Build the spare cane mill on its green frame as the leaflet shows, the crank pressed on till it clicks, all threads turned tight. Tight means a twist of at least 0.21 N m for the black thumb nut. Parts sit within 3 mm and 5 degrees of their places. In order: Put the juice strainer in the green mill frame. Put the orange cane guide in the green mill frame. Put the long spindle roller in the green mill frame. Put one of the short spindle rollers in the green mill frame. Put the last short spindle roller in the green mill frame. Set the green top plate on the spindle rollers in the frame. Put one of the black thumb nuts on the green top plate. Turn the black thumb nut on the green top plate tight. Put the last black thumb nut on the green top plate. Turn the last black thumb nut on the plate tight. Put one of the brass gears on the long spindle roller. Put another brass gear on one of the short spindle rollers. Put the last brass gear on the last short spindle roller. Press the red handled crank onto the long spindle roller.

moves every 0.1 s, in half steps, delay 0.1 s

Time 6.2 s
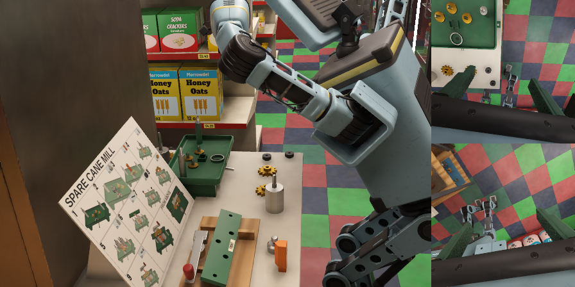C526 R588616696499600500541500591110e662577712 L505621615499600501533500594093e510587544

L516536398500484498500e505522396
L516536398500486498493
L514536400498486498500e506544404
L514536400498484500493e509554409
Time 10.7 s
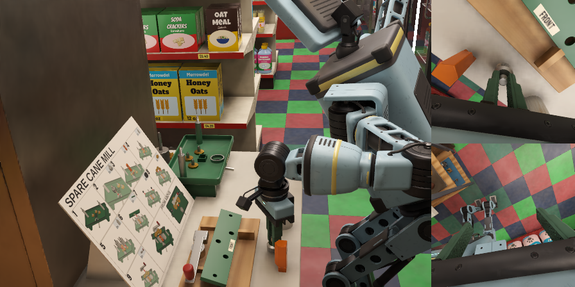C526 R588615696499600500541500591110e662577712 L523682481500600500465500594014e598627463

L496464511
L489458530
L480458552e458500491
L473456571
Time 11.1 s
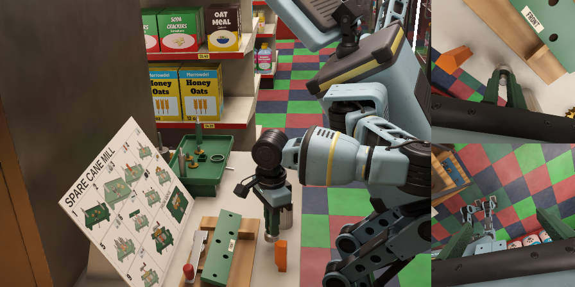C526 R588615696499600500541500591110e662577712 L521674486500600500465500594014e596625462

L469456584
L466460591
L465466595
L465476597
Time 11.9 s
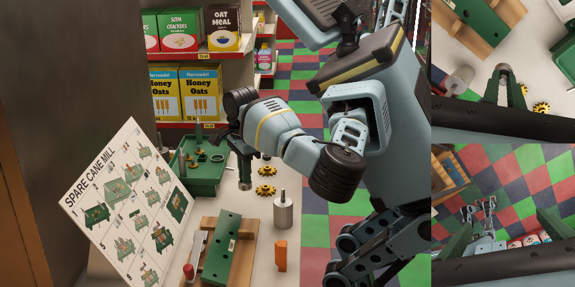C526 R588615696499600500541500591110e662577712 L507662526500600500465500594014e554627464

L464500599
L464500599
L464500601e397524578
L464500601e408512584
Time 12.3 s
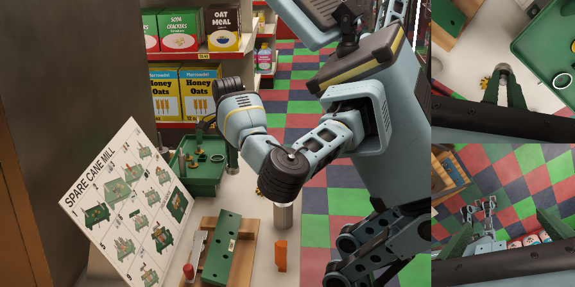C526 R588615696499600500541500591110e662577712 L500662547501600500465500594014e528634478

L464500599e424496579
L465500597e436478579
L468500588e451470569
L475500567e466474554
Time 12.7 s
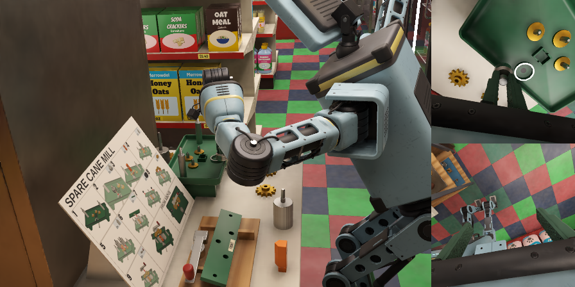C526 R588615696499600500541500591110e662577712 L492662569501600499465501594014e511633496

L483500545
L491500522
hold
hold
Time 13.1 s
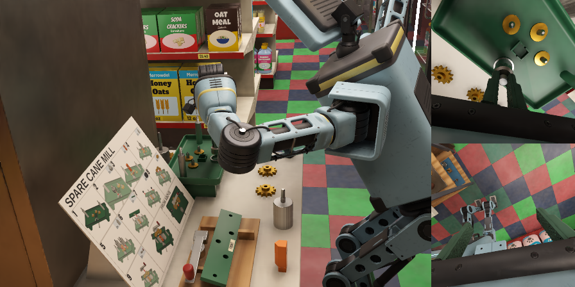C526 R588616696499600500541500591110e662577712 L489662577500600500465500594014e505630505

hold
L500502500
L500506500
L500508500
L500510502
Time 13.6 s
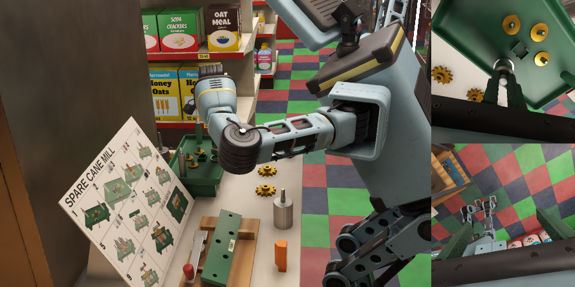C526 R588616696499600500541500591110e662577712 L489663577500600500465500594014e505630505

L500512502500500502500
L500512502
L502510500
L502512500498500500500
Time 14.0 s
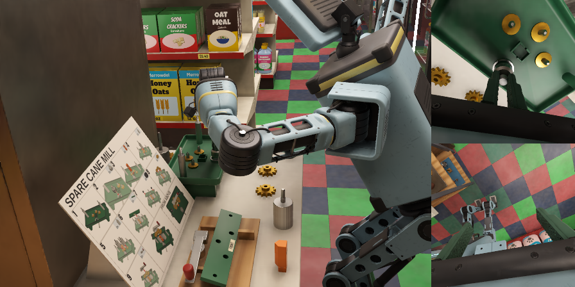C526 R588616696499600500541500591110e662577712 L489665577499600500465500594014e505631505

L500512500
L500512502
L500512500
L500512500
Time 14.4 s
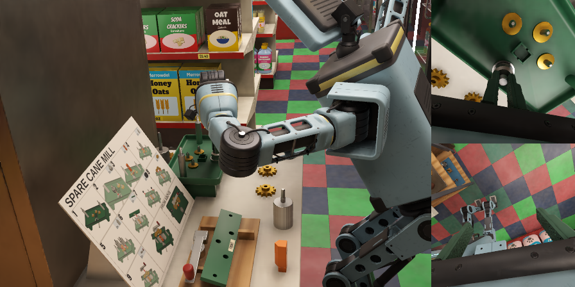C526 R588616696499600500541500591110e662577712 L489668577499600499465500594014e505632505

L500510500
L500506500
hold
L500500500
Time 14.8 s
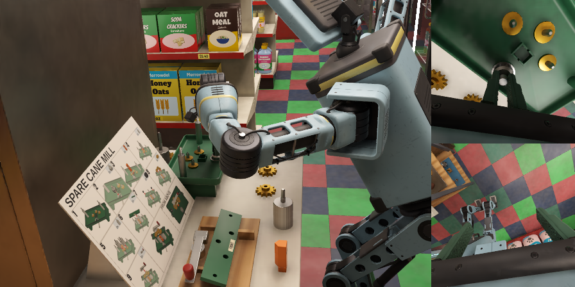C526 R588616696499600500541500591110e662577712 L489669577499600499465500594014e506633504

hold
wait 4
L500500500500500500511
hold
hold
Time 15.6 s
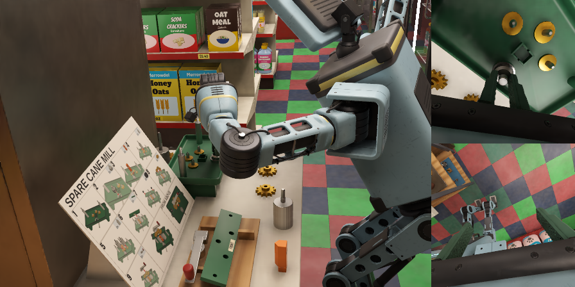C526 R588615696499600500541500591110e662577712 L489669577499600499465500594025e506633505

hold
L500492498
L501474496
L506466485500498500500
L512476464500490500500
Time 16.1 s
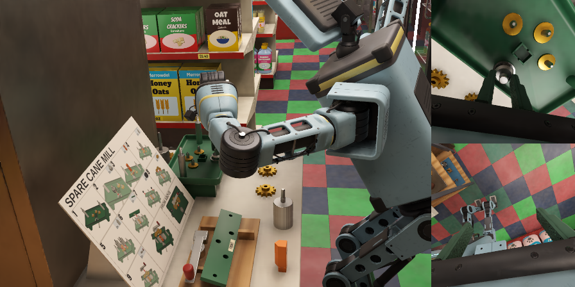C526 R588616696499600500541500591110e662577712 L489666577499600499465500594025e506632504

L520490436500484500504
L528498412500480500500
L532500399500476500503
L533500395500474500500
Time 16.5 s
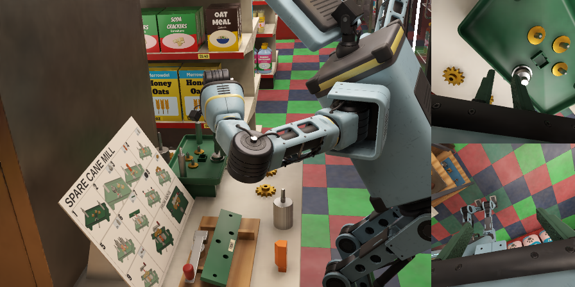C526 R588616696499600500541500591110e662577712 L493663564499600499455500589029e513631493

L533500395500474498500
L534500397500474498500
L534500397500476500505
L533500395500476500500
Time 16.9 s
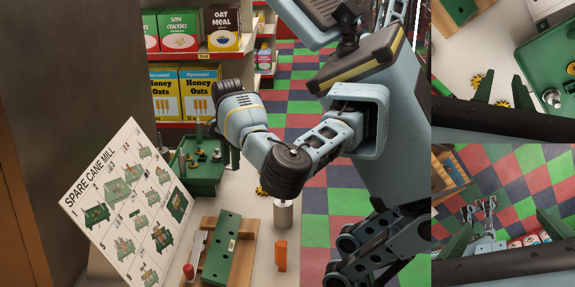C526 R588616696499600500541500591110e662577712 L500663541499600500438500579032e532631475

L533500395500474498500
L534502397500474498500e609504462
L534502397500476500505e613502471
L532500397500476500500e612482482
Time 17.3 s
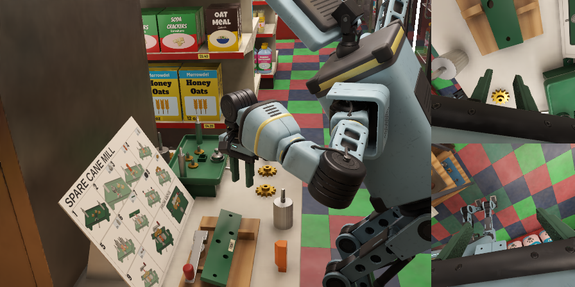C526 R588615696499600500541500591110e662577712 L508664519500600500425500566037e557631463

L533500395498474498500e614458491
L533500395498474500500e608452503
L533500395500476500500e596470506
L532500397500476500500e579488509
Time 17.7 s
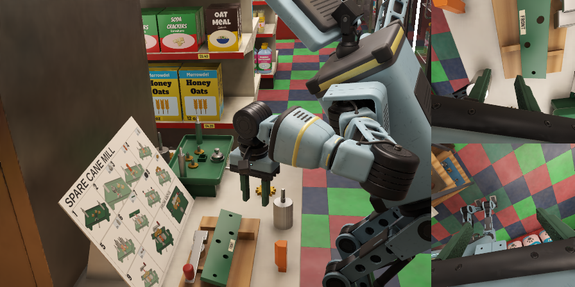C526 R588616696499600500541500591110e662577712 L515664496500600500414500550042e582624461

L532500397498476500503e564500510
L532500401498476500500
L527500417500478500500
L520500436500484498500
